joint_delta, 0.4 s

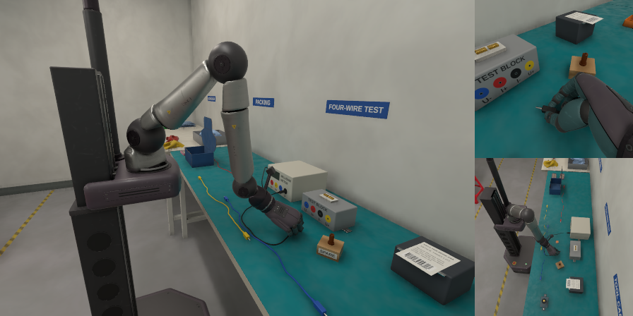R joints 45 55 11 120 -8 -43 40, 493 -224 15, 52 27 -81, 46 -89 0, 0, tips 15 35 124, 16 56 126, 7 44 72, -10 40 63, -21 39 57. Torso joints 681. Base. Camera 46 -779 444, 38 89 -27, 92 -39 1

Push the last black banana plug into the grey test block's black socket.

R500489501506501505501501t500510497i501491497m500500495r500500495l501501497 B500500500
